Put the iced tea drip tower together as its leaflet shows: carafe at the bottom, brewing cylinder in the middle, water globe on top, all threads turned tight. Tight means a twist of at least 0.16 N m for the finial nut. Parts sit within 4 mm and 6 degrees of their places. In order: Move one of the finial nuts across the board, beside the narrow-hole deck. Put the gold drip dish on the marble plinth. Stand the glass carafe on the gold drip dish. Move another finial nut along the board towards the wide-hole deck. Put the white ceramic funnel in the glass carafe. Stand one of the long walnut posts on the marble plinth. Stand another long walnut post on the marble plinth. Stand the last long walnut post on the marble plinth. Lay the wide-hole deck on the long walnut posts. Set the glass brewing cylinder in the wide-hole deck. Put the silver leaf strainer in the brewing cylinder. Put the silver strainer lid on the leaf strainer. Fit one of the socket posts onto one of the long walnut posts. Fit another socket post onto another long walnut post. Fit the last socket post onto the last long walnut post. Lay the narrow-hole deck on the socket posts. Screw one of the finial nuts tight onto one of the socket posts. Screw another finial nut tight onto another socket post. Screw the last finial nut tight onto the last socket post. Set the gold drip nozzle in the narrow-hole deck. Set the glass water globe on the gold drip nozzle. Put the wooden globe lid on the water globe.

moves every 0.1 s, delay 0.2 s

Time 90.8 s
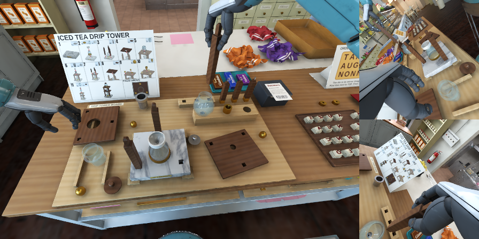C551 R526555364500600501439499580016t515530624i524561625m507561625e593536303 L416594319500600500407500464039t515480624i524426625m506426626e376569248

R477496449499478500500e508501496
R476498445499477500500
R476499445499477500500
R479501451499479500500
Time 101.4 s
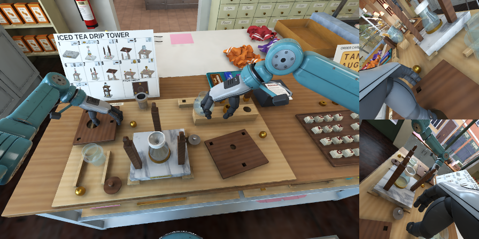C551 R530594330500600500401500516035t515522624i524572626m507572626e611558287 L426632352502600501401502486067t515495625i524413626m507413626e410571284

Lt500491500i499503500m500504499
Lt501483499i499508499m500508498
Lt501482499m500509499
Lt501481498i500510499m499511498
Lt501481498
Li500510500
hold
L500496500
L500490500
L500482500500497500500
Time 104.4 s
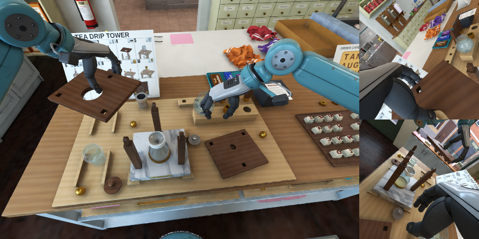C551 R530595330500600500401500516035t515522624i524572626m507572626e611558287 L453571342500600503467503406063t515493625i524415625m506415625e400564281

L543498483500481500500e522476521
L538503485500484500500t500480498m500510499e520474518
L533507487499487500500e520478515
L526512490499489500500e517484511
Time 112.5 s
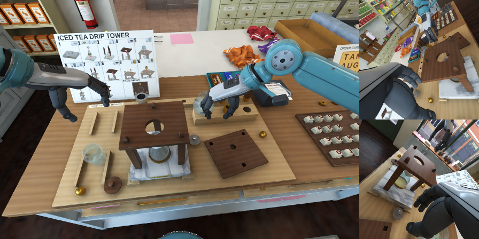C551 R530595331500600500401500516035t515522624i524572626m507572626e611558287 L439576316501600502418502442067t515494625i524412625m506412626e372547253

L481522494500521501500
L484525495500521501500
L487528496500520500500
L490530496500520500500
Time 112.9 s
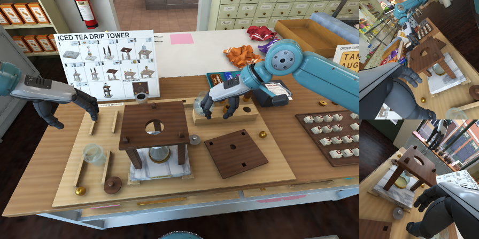C551 R530595331500600500401500516035t515522624i524572626m507572626e611558287 L431585314501600501405501470067t515494625i524412625m506412626e371550249

L493533497500520501500
L495537499500521501500
L497540499499520501500e509513513
L498538499500517501500
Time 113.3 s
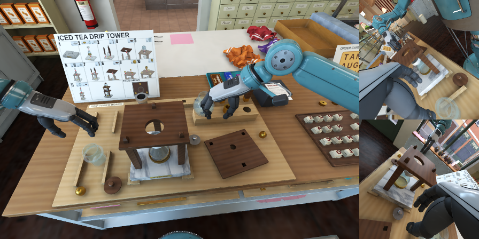C551 R530595331500600500401500516035t515522624i524572626m507572626e611558287 L428597313501600501400501495067t515494625i524412625m506412626e373556252

L499528500500510501500
L500518500
hold
L500502500501500500500
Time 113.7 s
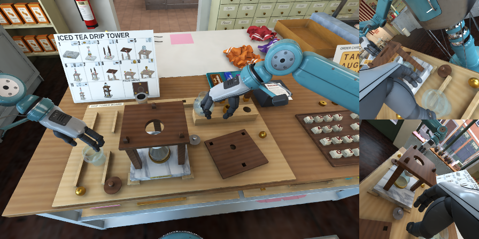C551 R530595331500600500401500516035t515522624i524572626m507572626e611558287 L427611312500600500401500516067t515494625i524412625m506412626e376560255

hold
hold
L500503500
L500507500
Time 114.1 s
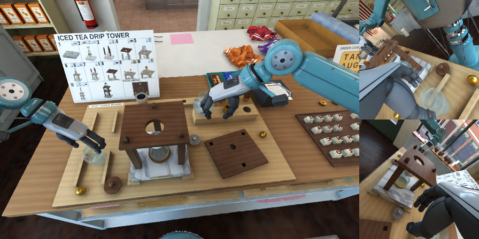C551 R530595331500600500401500516035t515522624i524572626m507572626e611558287 L427612312500600501401500516067t515494625i524412625m506412626e376560255

L500511500
L500512501
L500511500
L500509500t500499500i500502500m500503500
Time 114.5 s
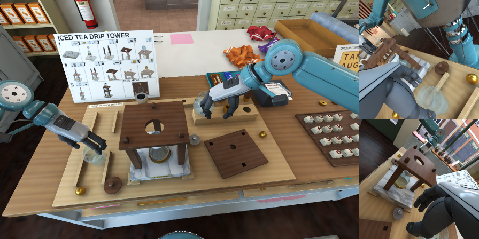C551 R530595331500600500401500516035t515522624i524572626m507572626e611558287 L427616312500600501401500516067t515494625i524412625m506412626e376562255

L500506500t500493500i500508500m500508500
Lt500489500i500512500m500512500
Lt500490500i500512500m500512500
Lt500491500i500505500m500506500
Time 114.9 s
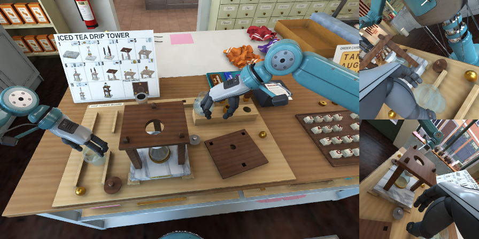C551 R530595331500600500401500516035t515522624i524572626m507572626e611558287 L427619312500600501401500516058t515490625i524417626m506417626e377563255

Lt500501500i500501500m500501500
Lt501493499i500503500m500503499
Lt501486498i499507499m500507498
Lt501480496i499509498m500509497
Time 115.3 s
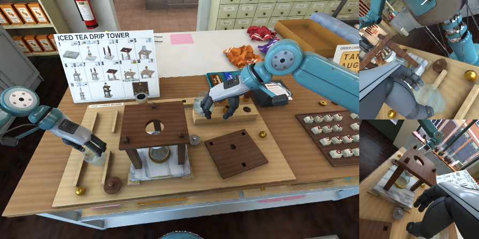C551 R530595331500600500401500516035t515522624i524572626m507572626e611558287 L427619312500600501401500516047t515485625i524423626m506424626e377563255

L500499500i499509498m500509497
L500492500t501479496i499512498m500512497
L500482500t501480496
L500469500
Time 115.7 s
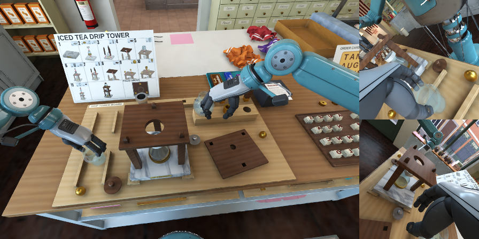C551 R530595331500600500401500516035t515522624i524572626m507572626e611558287 L427618312500600501401500516044t515484624i524424625m507424625e376563255

L500457500i499511498
L501447500
L501443500e497479506
L502447500e498480506
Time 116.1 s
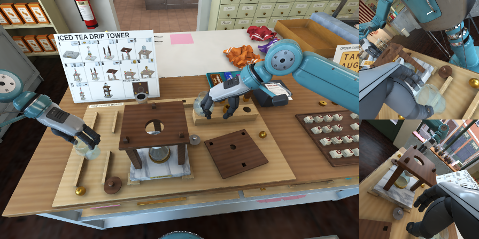C551 R530595331500600500401500516035t515522624i524572626m507572626e611558287 L427601313500600501401500516044t515484624i524425625m507425625e375557255

L504454500
L508459500
L511462501
L516465501
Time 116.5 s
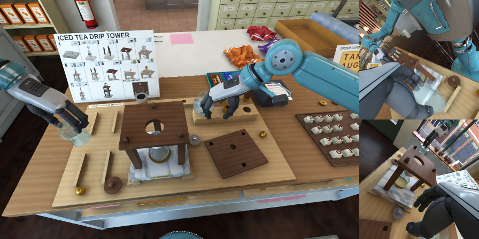C551 R530595331500600500401500516035t515522624i524572626m507572626e611558287 L429580312500600501401500516044t515484624i524425625m507425625e375550259

L520468501
L524472501
L528476502
L533480502e514490520
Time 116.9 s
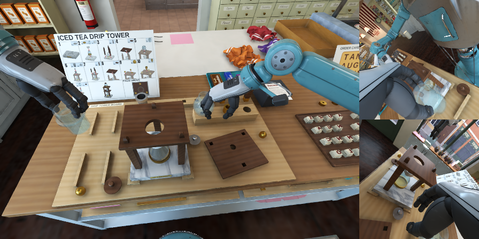C551 R530595331500600500401500516035t515522624i524572626m507572626e611558287 L437566313500600501401500516044t515484624i524425625m507425625e379546266

L538484502e516490521
L543488503
L548492503
L551497503
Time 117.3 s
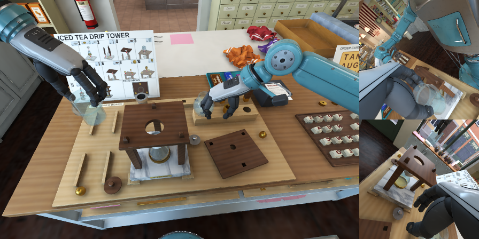C551 R530595331500600500401500516035t515522624i524572626m507572626e611558287 L453559314500600501401500516044t515484624i524425625m507425625e386542275

L551500502
L545504502
L537509502e520500514
L527515502
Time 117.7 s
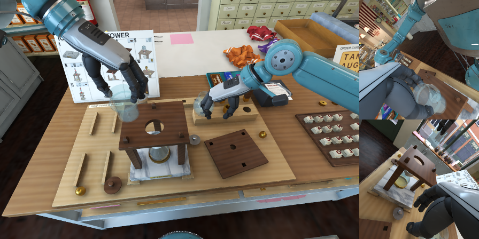C551 R530595331500600500401500516035t515522624i524572626m507572626e611558287 L476560315500600500401500516044t515484624i524425625m507425625e398542286

L519519501
L511519500
L504516500
L500510500
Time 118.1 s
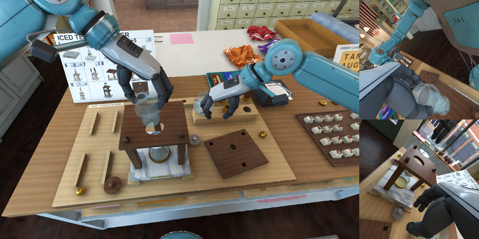C551 R530595330500600500401500516035t515522624i524572626m507572626e611558287 L483566315500600500401500516044t515484624i524425625m507425625e403544288

hold
L500500500
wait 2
L500500500501500500500
L500501500501500501500
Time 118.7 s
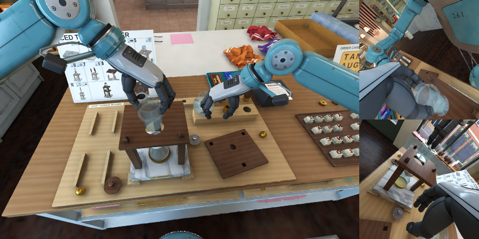C551 R530595330500600500401500516035t515522624i524572626m507572626e611558287 L483569315500600501401500516044t515484624i524425625m507425625e403546288

L500502500501500502500
L501502500
L501503500500500501500
L500503500
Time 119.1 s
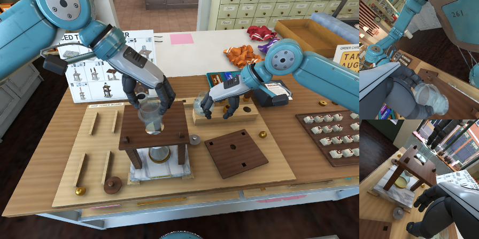C551 R530595330500600500401500516035t515522624i524572626m507572626e611558287 L483570315499600502401498516044t515484624i524425625m507425625e403546288

L500503500
L500503500
L500503500
L500502500
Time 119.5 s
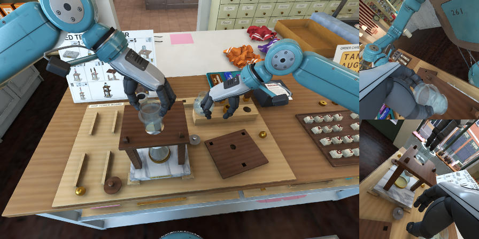C551 R530595330500600500401500516035t515522624i524572626m507572626e611558287 L483571315498600502401498516044t515484624i524425625m507425625e403546288

L500503500
L500504500
L500505500
L500505500
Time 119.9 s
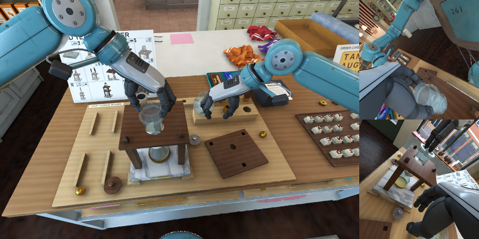C551 R530595330500600500401500516035t515522624i524572626m507572626e611558287 L483573315498600502401498516044t515484624i524425625m507425625e403547288

L500505500
L500505500
L500505500
L500505500
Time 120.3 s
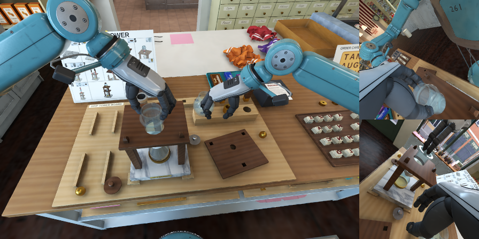C551 R530595330500600500401500516035t515522624i524572626m507572626e611558287 L483575315498600502401498516044t515484624i524425625m507425625e403548288

L500505500
L500505499
L499505499t502479496m499511497
L499505500
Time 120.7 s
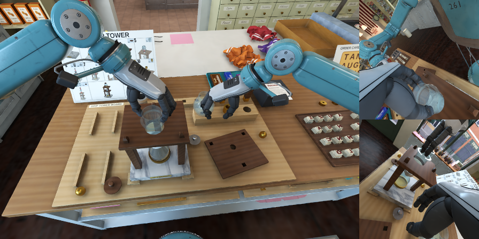C551 R530595330500600500401500516035t515522624i524572626m507572626e611558287 L483577315498600502401498516044t515484624i524425625m507425625e402550287

L500505500
L500505500
L500505500
L500504500
